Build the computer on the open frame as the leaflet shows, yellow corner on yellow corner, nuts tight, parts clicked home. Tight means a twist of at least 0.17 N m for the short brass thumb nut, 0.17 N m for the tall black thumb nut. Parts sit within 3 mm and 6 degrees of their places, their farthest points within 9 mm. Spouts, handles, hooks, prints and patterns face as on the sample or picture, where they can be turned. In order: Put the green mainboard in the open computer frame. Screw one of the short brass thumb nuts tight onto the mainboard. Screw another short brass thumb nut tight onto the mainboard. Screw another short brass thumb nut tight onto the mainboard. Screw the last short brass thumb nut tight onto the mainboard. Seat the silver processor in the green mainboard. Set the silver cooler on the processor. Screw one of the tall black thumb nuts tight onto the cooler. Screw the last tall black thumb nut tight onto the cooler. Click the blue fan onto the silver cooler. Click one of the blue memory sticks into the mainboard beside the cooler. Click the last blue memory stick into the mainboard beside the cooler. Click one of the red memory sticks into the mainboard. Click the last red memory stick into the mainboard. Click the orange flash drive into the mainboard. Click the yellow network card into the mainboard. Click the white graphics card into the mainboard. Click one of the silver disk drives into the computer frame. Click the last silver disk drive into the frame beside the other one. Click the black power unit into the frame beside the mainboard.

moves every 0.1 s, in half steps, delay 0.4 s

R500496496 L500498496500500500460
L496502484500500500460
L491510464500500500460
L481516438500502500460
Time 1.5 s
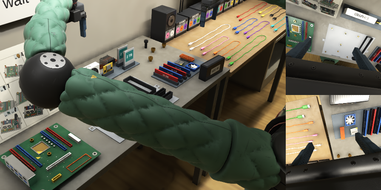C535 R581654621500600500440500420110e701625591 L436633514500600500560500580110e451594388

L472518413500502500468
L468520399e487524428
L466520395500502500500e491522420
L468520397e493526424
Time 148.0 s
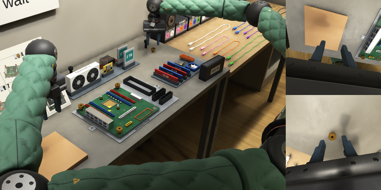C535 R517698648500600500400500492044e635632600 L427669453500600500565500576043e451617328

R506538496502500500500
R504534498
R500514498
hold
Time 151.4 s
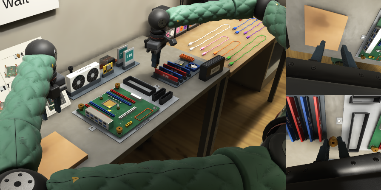C535 R516686567500600501458500409022e639625600 L427669453500600500565500576043e451616328

R500510390498458500500
R500516394500460500500
R500526402500464500500
R499534434500476500500
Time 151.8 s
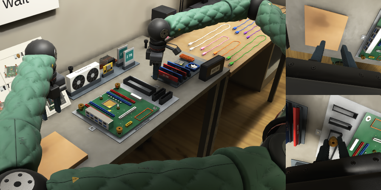C535 R516687543500600501488501401022e629624598 L427669453501600500565500576043e451616328

R503536464498486500500e470518493
R504520486e484510496
R504504498e494510500
hold
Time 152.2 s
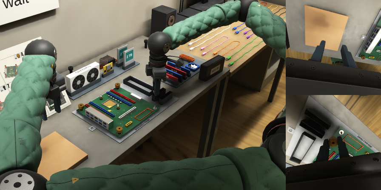C535 R515692519500600501518501402022e615626595 L427669453501600500565499576043e451616328

R502498500
hold
hold
hold
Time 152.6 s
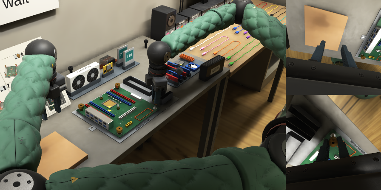C535 R515697515500600500524500403022e612628595 L427669453500600500565500576043e451616328

R504498504
hold
hold
hold
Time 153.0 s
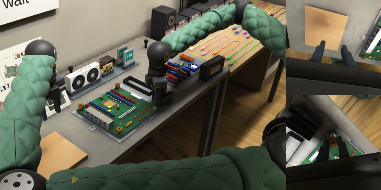C535 R515697515500600500524500403022e612628595 L427669453501600500565499576043e451616328

hold
R502502500
R502506500
R502508500
R500508500
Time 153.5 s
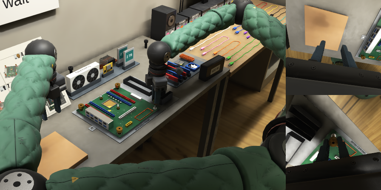C535 R515697515500600500524500403022e612628595 L427669453501600500565500576043e451616328

R502510500
R502510498
R502508500
R502510500
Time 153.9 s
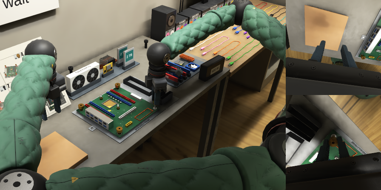C535 R515699515500600500524500403022e612629595 L427669453501600500565499576043e451616328

R502498500
hold
hold
hold
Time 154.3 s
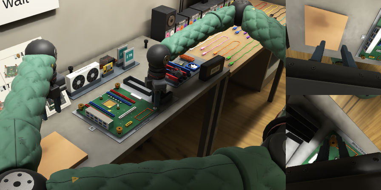C535 R515700515500600500524500403022e612630595 L427669453500600500565499576043e451616328

hold
hold
R504496500
R506498500500498502500
